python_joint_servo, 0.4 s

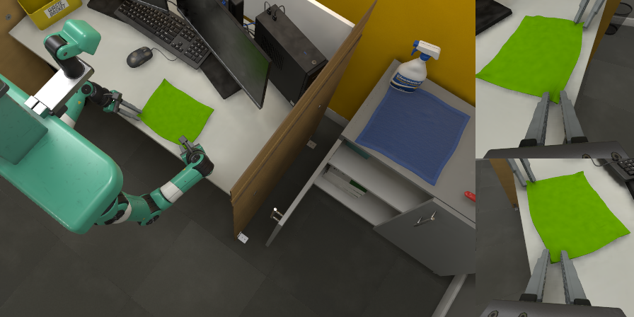R joints 16 4 101 -139 98 -77, 340 -134 756, 24 60 -76, 93 -36 1, 21. L joints 8 -2 109 -142 91 -66, 329 96 756, 30 -58 -76, -89 -45 -1, 19. Torso joints 213. Base. Camera 25 -615 2313, 24 18 -95, 60 -80 0
right.servo_j([0.282, 0.075, 1.769, -2.428, 1.716, -1.336])
right.gripper.move(0.021)
left.servo_j([0.141, -0.033, 1.897, -2.481, 1.588, -1.144])
left.gripper.move(0.019)
torso.move(0.213)
base.move(0.000, 0.000, 0.000)

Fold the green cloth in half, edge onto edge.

right.servo_j([0.277, 0.073, 1.767, -2.437, 1.722, -1.327])
right.gripper.move(0.000)
left.servo_j([0.138, -0.038, 1.894, -2.484, 1.591, -1.140])
left.gripper.move(0.009)
torso.move(0.212)
